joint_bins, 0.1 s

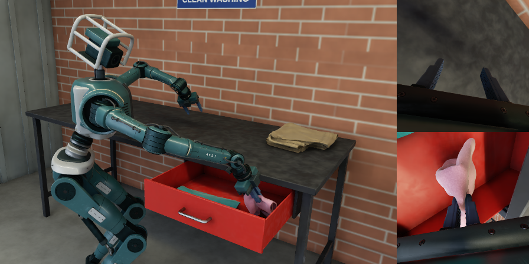R joints 79 54 -99 64 89 -38 -118, 643 -419 738, 55 8 -83, 62 63 47, 10. L joints 120 57 -121 114 -116 82 -53, 513 344 911, 47 40 -79, 86 -42 30, 70. Torso joints 270. Base. Camera 172 -1599 1377, 18 94 -29, 98 -18 3

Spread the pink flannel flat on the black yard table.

128 129 126 129 125 125 129 14 128 128 128 128 128 128 128 161 128 128 128 128
